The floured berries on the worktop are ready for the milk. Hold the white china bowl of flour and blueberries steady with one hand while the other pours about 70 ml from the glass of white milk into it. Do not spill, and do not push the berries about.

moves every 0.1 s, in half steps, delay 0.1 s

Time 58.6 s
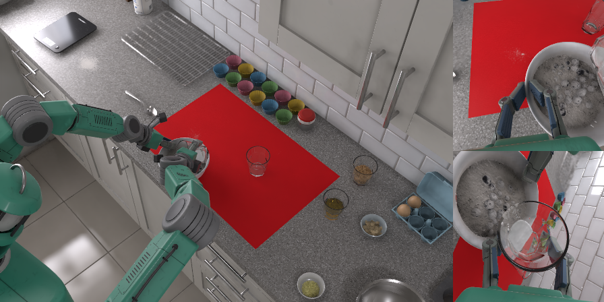C552 R475840514524563574535424554068e477759404 L453853536554577534566485427006e372755477

R498490482495522525500e502498498
R498492482497524526500
R496492481496526528500
R494492483498526526500
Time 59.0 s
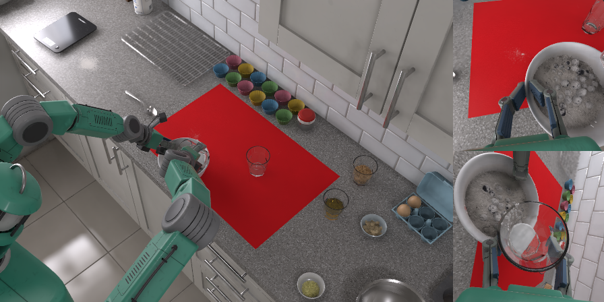C552 R475839511522571567559436549068e478757403 L453853536554577534566485427006e372755477

R494494485501526524500
R494494487501526524500
R493494491501526524500
R495496495503528523500
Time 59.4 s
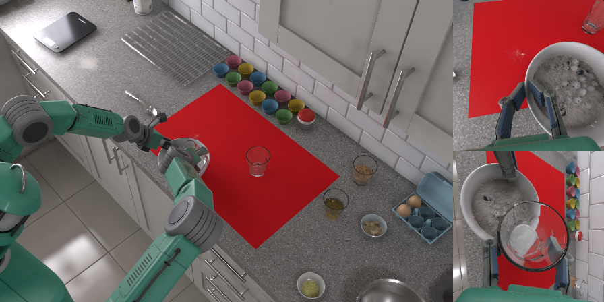C552 R475838508520575563579450535068e479756401 L453853536554577534566485427006e372755477

R494496501505528521500
R494496503507528521500
R493496505507528521500
R493496507509526521500
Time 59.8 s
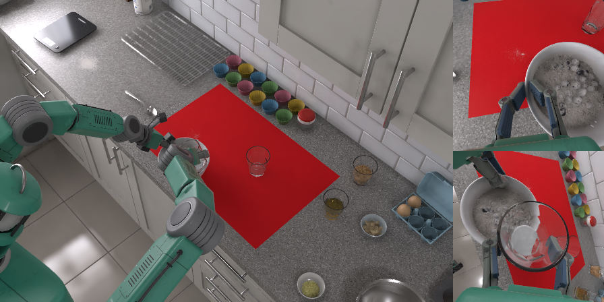C552 R474838508520577561592464515068e480758401 L453853536554577534566485427006e372755477

R491494509509526521500
R490490511511528522500
R488490511513528520500
R488492511513526520500
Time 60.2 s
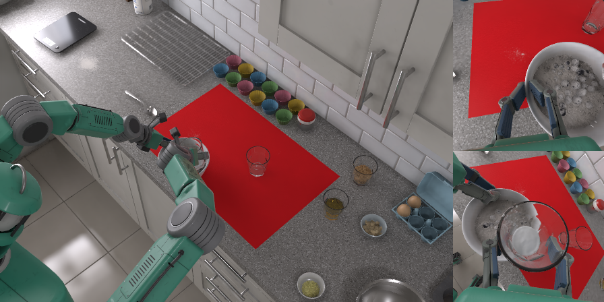C552 R474838511520576562598480493068e480760402 L453853536554577534566485427006e372755477

R489494509514522518500
R489494505512520514500
R490494503511516512500
R490494501507510509500
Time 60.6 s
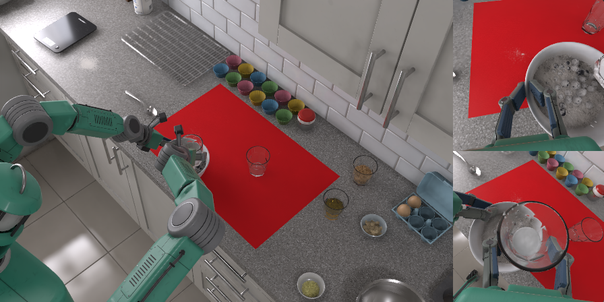C552 R472838513521573565597494476068e480761403 L453853536554577534566485427006e372755477

R494496499503504504500
R494496497502502500500
hold
R496494499
